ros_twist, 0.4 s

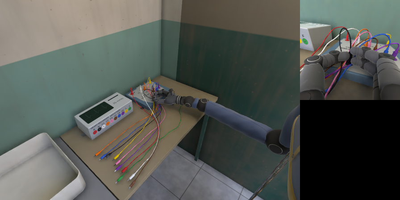R 887 -367 59, 98 15 -13, 15 -99 2, 2, tips 0 -13 159, 15 10 160, -15 13 161. Base. Camera 309 452 778, 48 -64 -60, -81 -59 -2

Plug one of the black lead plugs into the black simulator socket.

twist: {linear: {x: 0.002, y: -0.001, z: 0.018}, angular: {x: 0.00, y: 0.00, z: 0.00}}
gripper: {position: 0.000}
thumb: {thumb_x: 0.000, thumb_y: -0.007, thumb_z: 0.005}
index: {index_x: 0.000, index_y: 0.005, index_z: 0.004}
middle: {middle_x: 0.000, middle_y: 0.007, middle_z: 0.004}
cmd_vel: {linear: {x: 0.000, y: 0.000}, angular: {z: 0.000}}
